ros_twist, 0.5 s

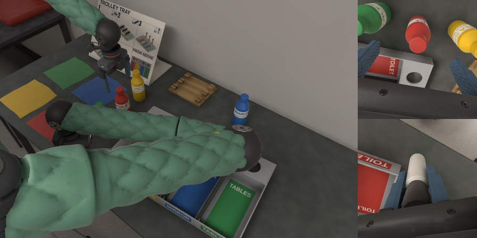R 346 26 114, 0 0 -100, -65 76 0, 29. L 637 130 199, 0 -1 -100, 100 9 0, 110. Base. Camera 121 -577 922, 52 41 -75, 62 -79 0

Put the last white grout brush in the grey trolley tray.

right_twist: {linear: {x: 0.109, y: -0.042, z: 0.077}, angular: {x: 0.00, y: 0.00, z: -0.20}}
right_gripper: {position: 0.000}
left_twist: {linear: {x: 0.000, y: 0.000, z: 0.000}, angular: {x: 0.00, y: 0.00, z: 0.00}}
left_gripper: {position: 0.110}
cmd_vel: {linear: {x: 0.000, y: 0.000}, angular: {z: 0.000}}
